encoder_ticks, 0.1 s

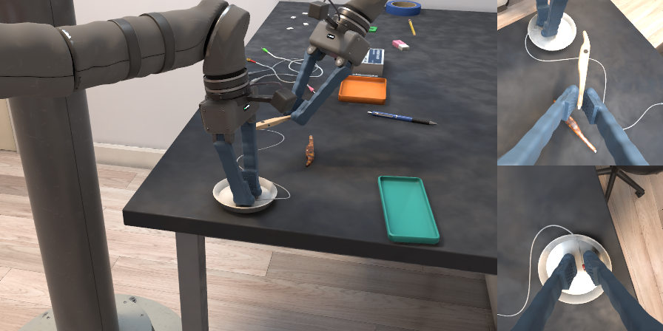R joints 58 33 -80 102 85 -101 96, 513 -112 19, 17 2 -98, 6 -100 -1, 11. L joints 64 32 -77 79 133 -91 127, 517 63 82, -30 -53 -79, -87 49 0, 6. Camera 870 -792 487, -40 78 -48, 89 46 0
2712,2420,1137,3214,3011,904,3140,11,2779,2411,1177,2944,3561,1009,3487,6

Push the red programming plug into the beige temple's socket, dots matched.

2711,2428,1140,3215,3011,908,3131,11,2779,2411,1177,2944,3561,1009,3487,0
